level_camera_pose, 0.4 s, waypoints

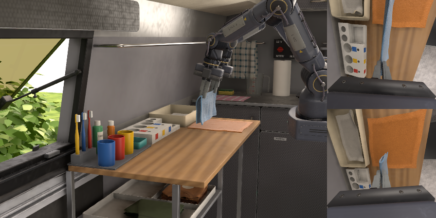R 226 233 1983, -23 97 8, 91 24 -33, 4. L 163 234 1813, -23 97 8, 91 24 -34, 4. Base. Camera 1239, 0 16 99, 100 0 0
R557558746477597508591524467004 L541558703477597508591524466004 B500500500

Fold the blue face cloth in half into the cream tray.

R561557765469594512588534467000 L545557723469594512589533468003
